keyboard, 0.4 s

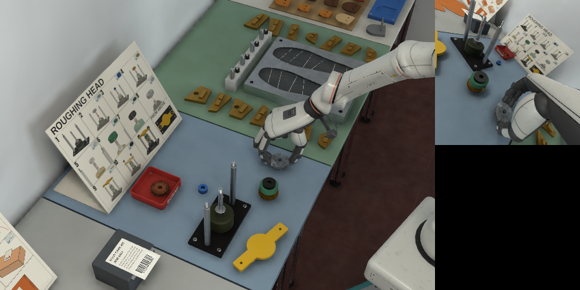R 183 1312 1162, 0 100 0, -100 0 8, 50, tips 22 29 177, 34 101 178, 9 100 178, -14 59 81, -31 59 73. Base. Camera 1350, 0 73 68, 100 0 0

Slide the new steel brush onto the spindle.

> r2 s1 x15 ring -1 2 -1
